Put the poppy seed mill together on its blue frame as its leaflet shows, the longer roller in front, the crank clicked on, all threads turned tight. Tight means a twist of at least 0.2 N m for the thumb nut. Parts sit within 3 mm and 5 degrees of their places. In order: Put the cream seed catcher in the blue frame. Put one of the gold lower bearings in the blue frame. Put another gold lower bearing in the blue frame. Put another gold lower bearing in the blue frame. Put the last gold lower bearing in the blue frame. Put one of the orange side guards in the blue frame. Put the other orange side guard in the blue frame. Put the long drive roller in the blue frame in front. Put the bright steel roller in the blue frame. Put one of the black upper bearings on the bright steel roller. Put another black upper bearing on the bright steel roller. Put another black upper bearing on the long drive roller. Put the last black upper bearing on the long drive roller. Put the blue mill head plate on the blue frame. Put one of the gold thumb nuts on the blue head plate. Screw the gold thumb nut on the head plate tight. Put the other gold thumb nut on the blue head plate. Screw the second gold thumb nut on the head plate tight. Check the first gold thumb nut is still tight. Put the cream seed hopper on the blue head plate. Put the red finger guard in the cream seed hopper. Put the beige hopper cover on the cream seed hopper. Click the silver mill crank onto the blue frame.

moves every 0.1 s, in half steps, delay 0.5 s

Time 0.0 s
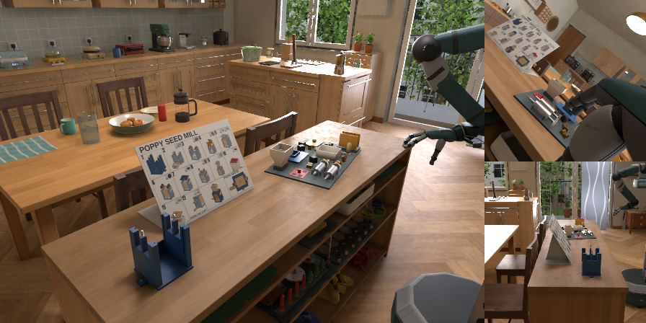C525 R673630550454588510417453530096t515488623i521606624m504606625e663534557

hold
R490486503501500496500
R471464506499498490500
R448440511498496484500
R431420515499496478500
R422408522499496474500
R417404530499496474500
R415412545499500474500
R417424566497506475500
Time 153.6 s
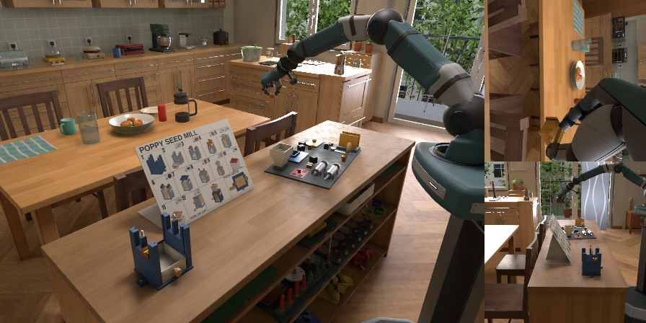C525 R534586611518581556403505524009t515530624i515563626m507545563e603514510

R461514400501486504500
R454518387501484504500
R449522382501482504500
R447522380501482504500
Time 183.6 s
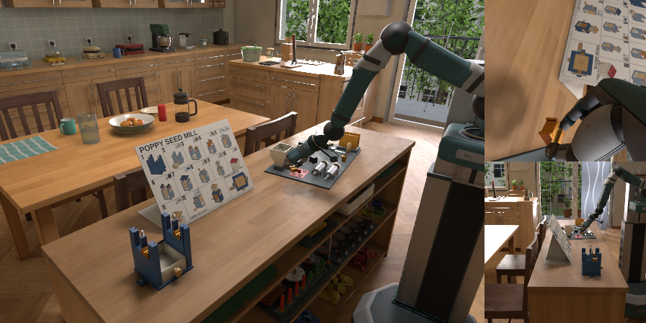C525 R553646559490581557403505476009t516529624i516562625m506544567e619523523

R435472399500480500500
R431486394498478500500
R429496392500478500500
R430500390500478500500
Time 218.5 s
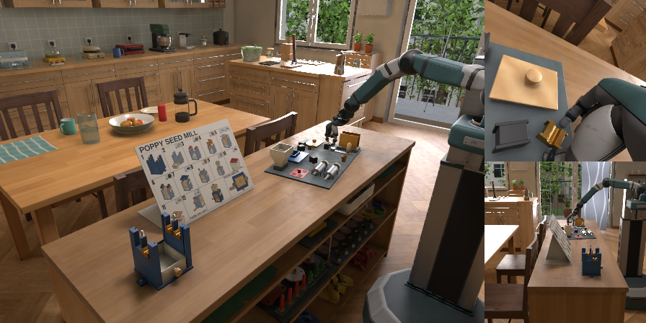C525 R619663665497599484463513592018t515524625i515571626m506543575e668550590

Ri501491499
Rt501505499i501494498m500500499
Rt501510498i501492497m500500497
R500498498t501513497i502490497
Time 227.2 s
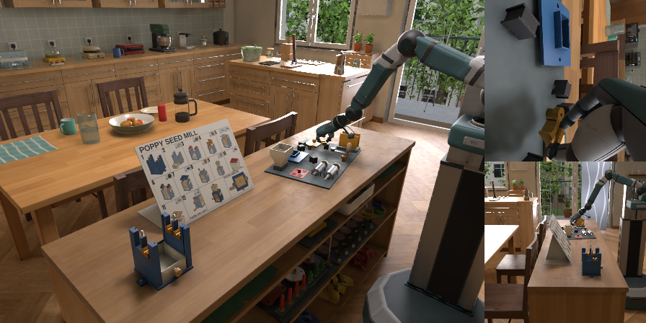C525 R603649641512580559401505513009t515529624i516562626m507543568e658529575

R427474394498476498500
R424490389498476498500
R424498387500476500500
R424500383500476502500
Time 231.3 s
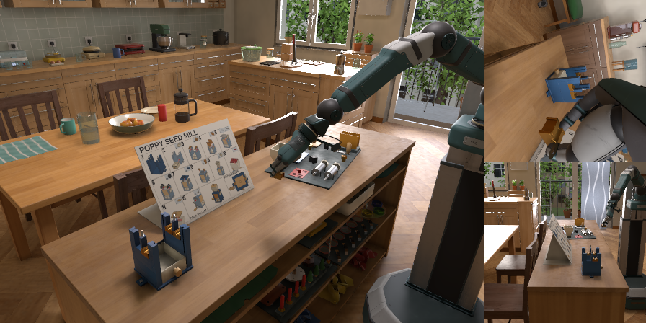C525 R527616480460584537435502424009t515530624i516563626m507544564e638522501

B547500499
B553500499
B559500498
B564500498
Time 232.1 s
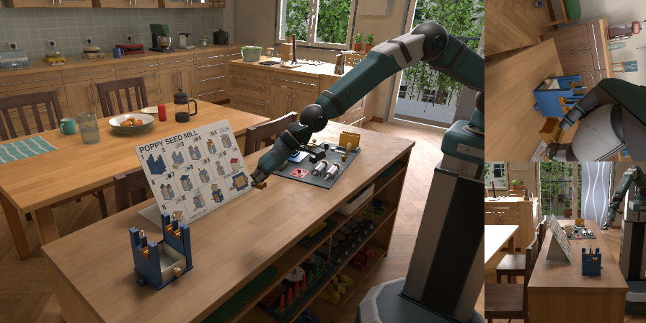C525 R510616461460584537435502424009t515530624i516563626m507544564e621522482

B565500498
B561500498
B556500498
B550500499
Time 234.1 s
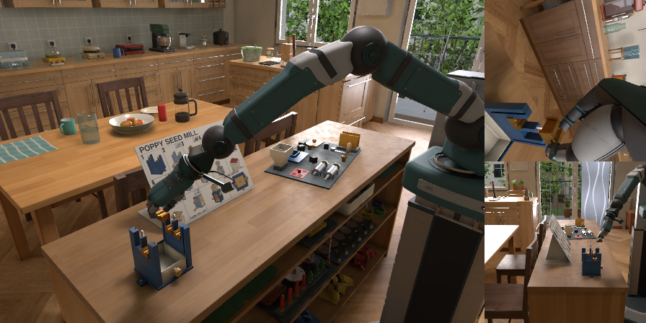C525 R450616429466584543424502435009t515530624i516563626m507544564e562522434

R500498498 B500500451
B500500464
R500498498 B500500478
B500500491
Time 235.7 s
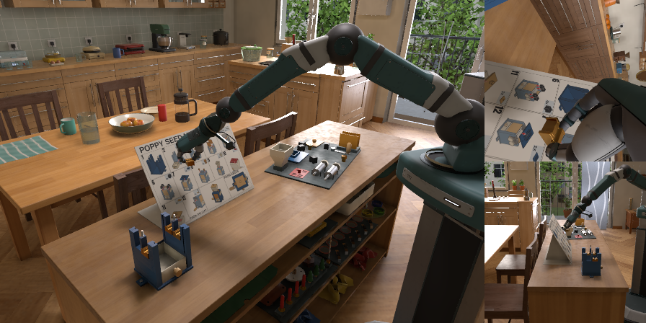C525 R457616502484584552406502467009t515530624i516563626m507544564e563522466

R459502366499480490500
R459502364499480490500
R461504366499480490500
R465510378499482492500
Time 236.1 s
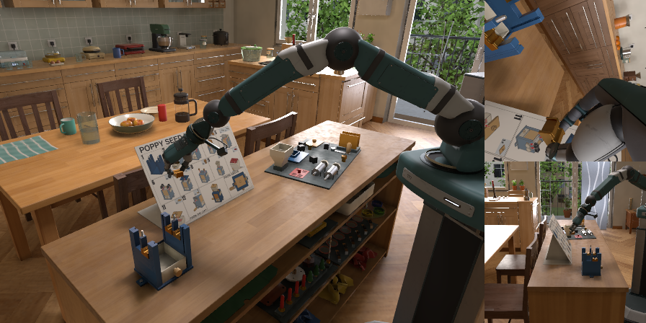C525 R450616479483586549411508455009t515530624i516563626m507544564e559525457

R469518397499486494500
R482530437501492496500
R493540475
R499524494
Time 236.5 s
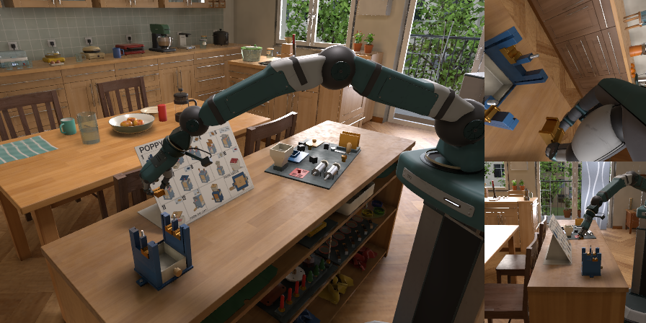C525 R441617451483588545420514442009t515530624i516563626m507544564e554535445

R500508498
R498498498500500502500
hold
B501500500
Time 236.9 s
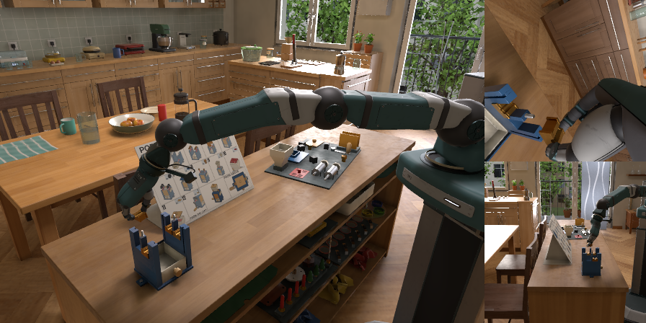C525 R435621429484588544428519434009t515530624i516563626m507544563e549555436

B508500499
B517500499
B521500500
B514500500
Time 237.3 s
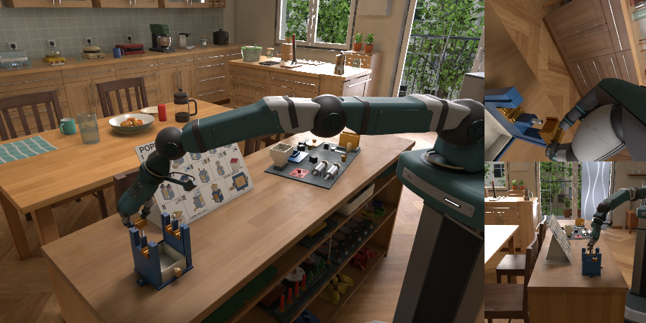C525 R434625429483588543428519433009t515530624i516563626m507544563e549558436

hold
R508494503500500500500
hold
hold
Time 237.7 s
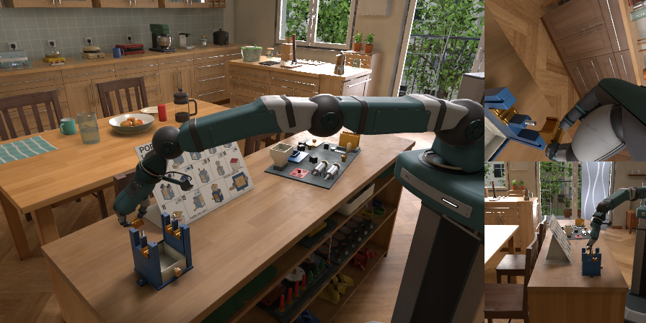C525 R431624428482588543428518433009t515530624i516563626m507544563e545558435

hold
hold
hold
hold
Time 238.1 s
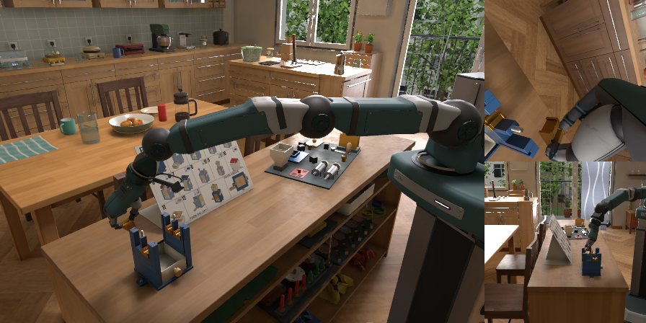C525 R428624427483588543428519434009t515530624i516563626m507544563e542558434

hold
R517498508501500494500
R530496514502502488500
R523496511
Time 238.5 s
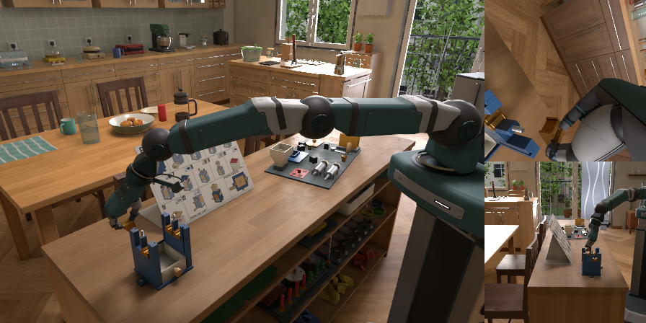C525 R428625427483588543428519433009t515530624i516563626m507544563e542558434

R508498503501500496500
hold
R500500500
R502500500
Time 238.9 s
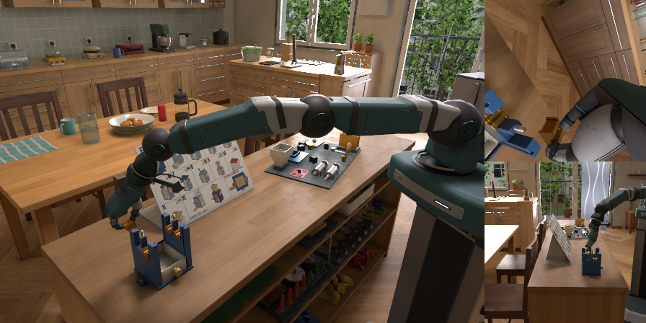C525 R429625427485589544428520434009t515530624i516563626m507544564e542556434

R502508498
R501518496
R501524496
R500520498
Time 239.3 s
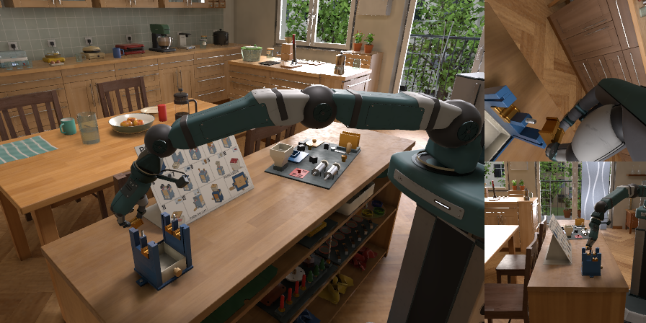C525 R432624429488589544429524434009t515530624i516563626m507544563e543552434

R502514498
hold
R500502500
R500502500
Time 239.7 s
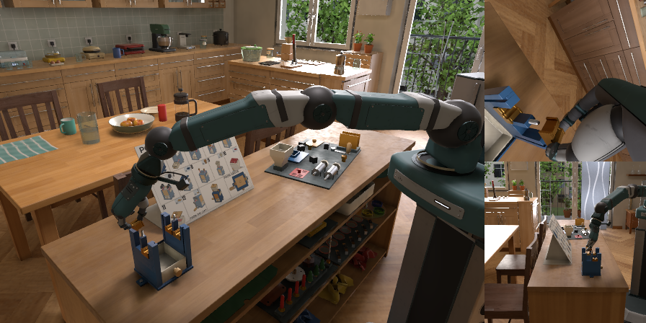C525 R432626428489589544429524434009t515530624i516563626m507544563e542553434

R502504502
R503502504
R499500506
R497502506500500502500t501509498m500501499
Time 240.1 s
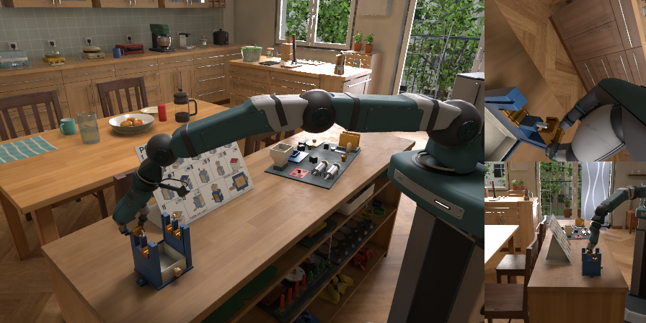C525 R432630428489589544429523434009t515530624i516563626m507544563e542555434

R499504504499500510500
R504504501497500520500
R508506499497500526500
R508506499498500528500
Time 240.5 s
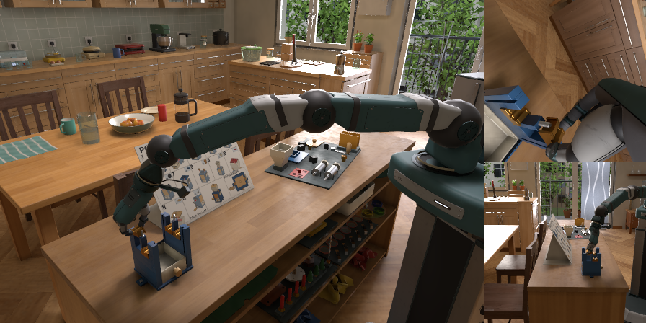C525 R433630429488589544429524434009t515530624i516563626m507544563e542554434

R508506499499500524500
R506504499498500516500
R504502499499500508500
hold
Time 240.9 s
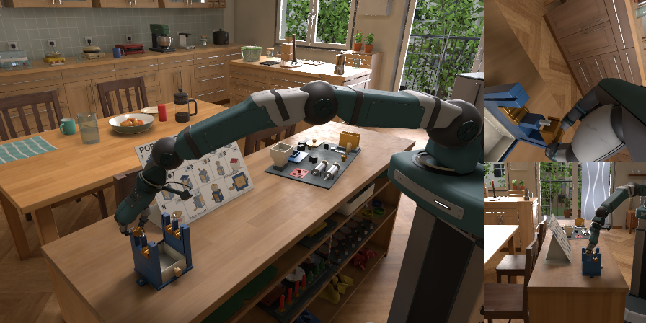C525 R432631429482588544427517434010t516529624i516562625m507545563e543548435

hold
R500512500
R500526500
R500532500
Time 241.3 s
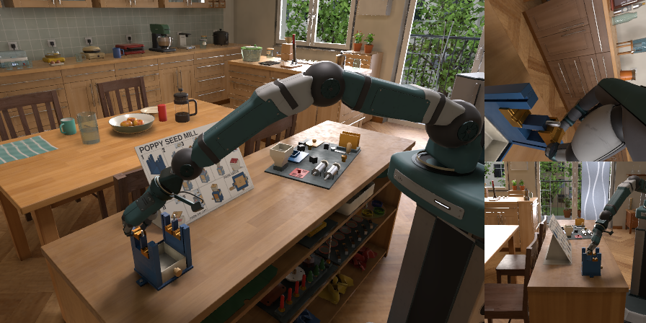C525 R433632429467584542425503434010t516529624i516562626m507545563e545539435

R502528500
R502520500
R502514500
hold
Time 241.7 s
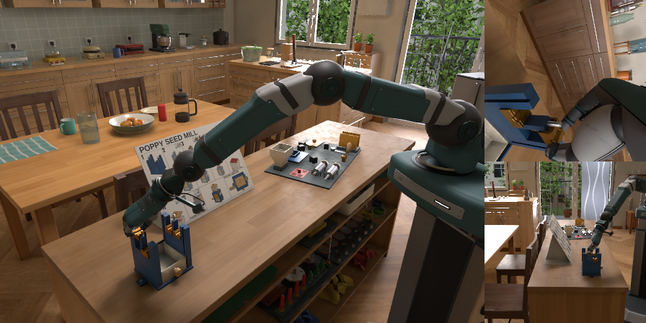C525 R433633429466584542425503434010t516529624i516563626m507545563e545540435

hold
hold
R500502500t500505499i500494499
Rt501500500i500500501
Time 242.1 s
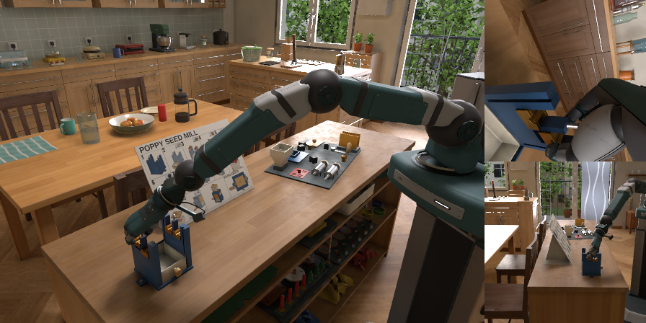C525 R433639429466584542425503434010t515529624i516563626m507545563e544544435

Rt500498500i500502500
Rt500496500i501504499
Rt500494500i500506499m500499503
Rt500496500m500499504
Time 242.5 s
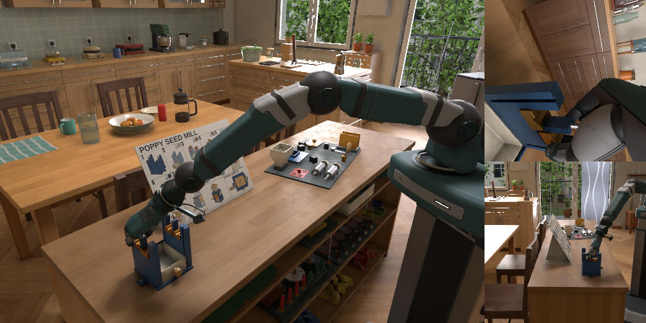C525 R433640429466584542425503434010t515529624i516563626m507546562e544544434

Ri499503500m500498510
Rm500499507
R502490502m500498509
R502472500m500500509
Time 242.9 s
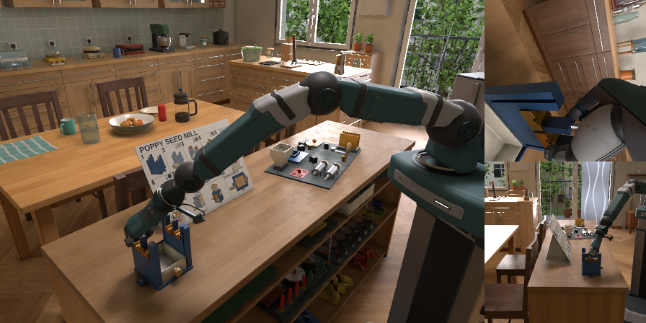C525 R433640429466584542425503434015t515526624i516566626m506546562e544545434

R500452500t500501500
R500436502m500501500
R500434502m500500498
R500446502
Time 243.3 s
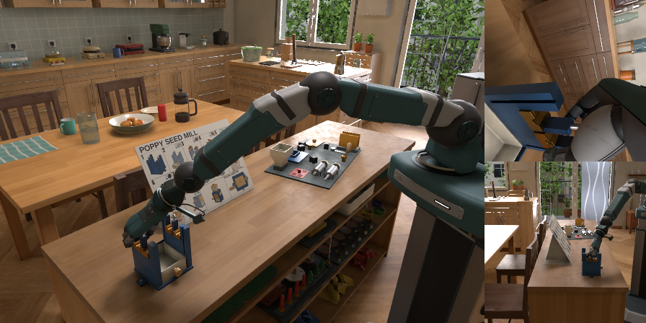C525 R433640429466584542425503434019t515523624i515570625m506544571e544545434

R500466500m500500498
R500486500
hold
hold
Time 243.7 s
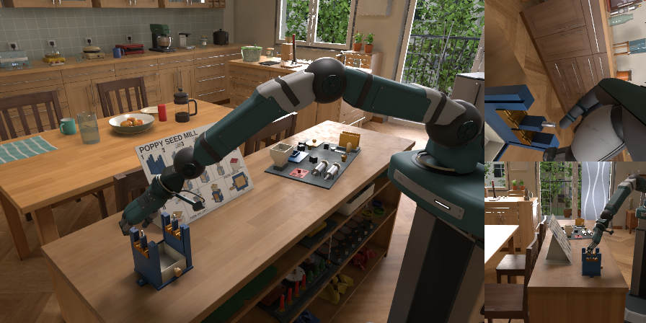C525 R433629429466584542425503434018t516524624i515570625m506544577e546538435

R507478509498502500500
R519458521496506499500
R544460548492516499500
R569476576486524498500
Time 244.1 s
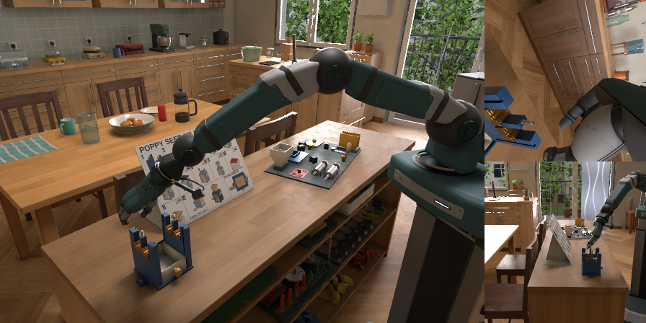C525 R434623429466584542425503434018t516524624i515570625m506544575e548533435

R583488593484530496500
R588494600482534496500
R589498602482536498500
R589500604482536498500
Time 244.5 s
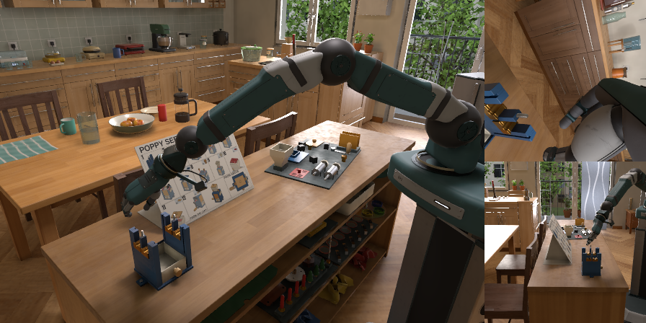C525 R437617432467585542423501436018t516524624i515570625m506544575e550528436

R589500604482538498500
R591500605482538498500
R591500607484540500500
R591500607484540500500
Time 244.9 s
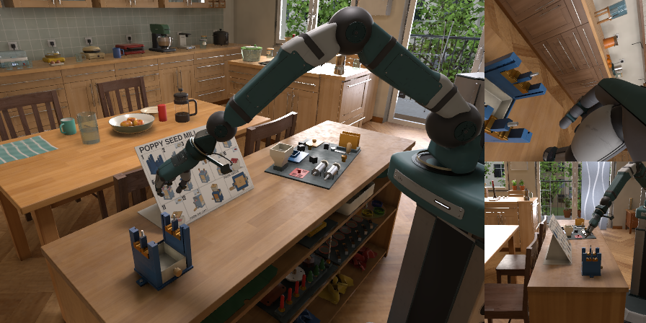C525 R455615451478590537410496456018t516524624i515570625m506544575e559513443

R591500607484542500500
R593500607484544502500
R593500609484544502500
R593500609483546504500
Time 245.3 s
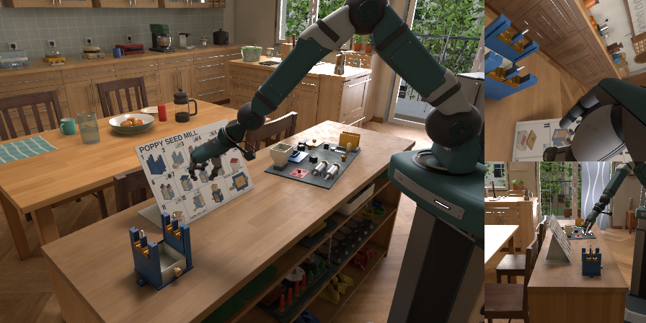C525 R475615472487595529402492484018t516524624i515570625m506544575e568503452

R595500609485546504500
R595500609485548504500
R597500609485548506500
R597502607487548506500
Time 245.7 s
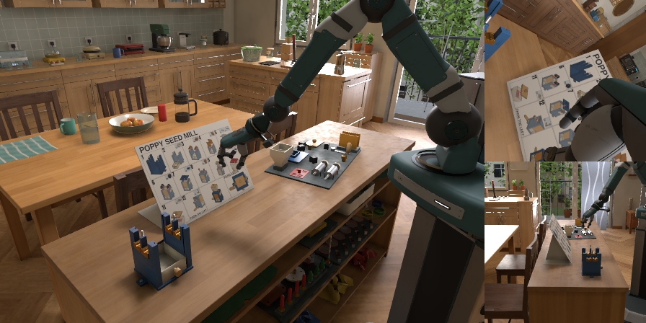C525 R495615493493598520402490517018t516524624i515570625m506544575e578497460

R599502608487548508500
R599500608487550508500
R599500608489550509500
R599500608491548511500
